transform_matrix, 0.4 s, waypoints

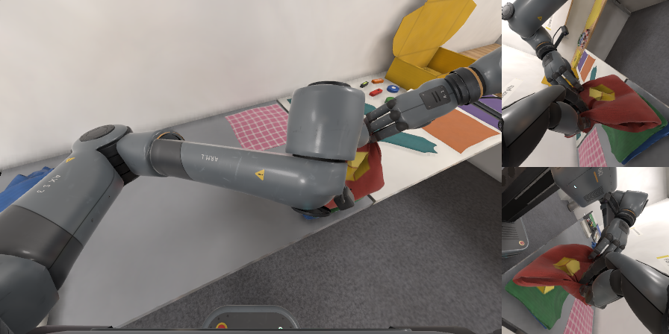R 475 -281 993, 39 28 -88, -41 91 11, 0, tips 19 48 120, 25 61 126, 6 57 124, -13 52 121. L 422 -158 995, 47 11 -88, -41 91 -11, 1, tips 16 -49 122, 25 -67 124, 6 -65 125, -14 -61 121. Base. Head 0 50. Camera 127 0 1294, 64 0 -77, 0 -100 0
right matrix: -0.827 -0.406 0.388 0.475 -0.313 0.907 0.281 -0.281 -0.466 0.111 -0.878 0.993; gripper: 0.000; thumb: 0.019 0.048 0.120; index: 0.025 0.061 0.126; middle: 0.006 0.057 0.124; ring: -0.013 0.052 0.121
left matrix: -0.782 -0.410 0.469 0.422 -0.411 0.906 0.107 -0.158 -0.469 -0.109 -0.877 0.995; gripper: 0.001; thumb: 0.016 -0.049 0.122; index: 0.025 -0.067 0.124; middle: 0.006 -0.065 0.125; ring: -0.014 -0.061 0.121
base: 0.000 0.000 0.000
head: 0.001 0.872

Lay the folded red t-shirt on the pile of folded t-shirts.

right matrix: -0.908 -0.411 0.083 0.548 -0.396 0.905 0.154 -0.245 -0.138 0.107 -0.985 0.878; thumb: 0.022 0.070 0.107; index: 0.023 0.037 0.115; middle: 0.006 0.047 0.119; ring: -0.013 0.053 0.121
left matrix: -0.896 -0.406 0.179 0.495 -0.418 0.907 -0.037 -0.124 -0.148 -0.108 -0.983 0.878; gripper: 0.000; thumb: 0.022 -0.079 0.104; index: 0.024 -0.053 0.119; middle: 0.006 -0.051 0.120; ring: -0.014 -0.062 0.121
